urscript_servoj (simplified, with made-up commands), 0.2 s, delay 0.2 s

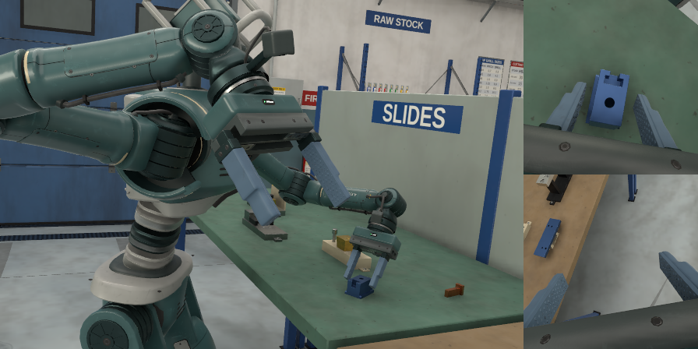R joints 73 125 -48 128 -93 72 44, 304 -535 350, 58 -35 -73, -55 -84 -3, 110. L joints 46 40 -52 89 -88 92 -84, 427 152 36, -30 -48 -82, -84 54 0, 58. Torso joints 440. Base. Camera 324 -1031 451, -13 98 -15, 99 14 7
right: servoj([1.2683, 2.1804, -0.8384, 2.2273, -1.6186, 1.2575, 0.7711])
right: rq_move(0)
left: servoj([0.8083, 0.6951, -0.9052, 1.5485, -1.5330, 1.6030, -1.4656])
left: rq_move(121)
set_torso([0.440])
set_base([0.000, 0.000, 0.0000])

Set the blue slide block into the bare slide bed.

left: rq_move(239)
